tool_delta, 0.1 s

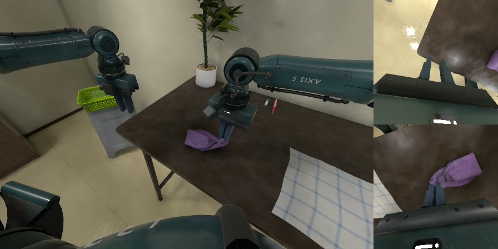R 111 329 301, 0 100 -1, -81 0 58, 4. L -208 311 416, 1 100 0, 94 -1 -33, 22. Base. Camera 1157, 0 68 73, 100 0 0

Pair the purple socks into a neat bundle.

R500501498500500500496 L500500500 B500500500
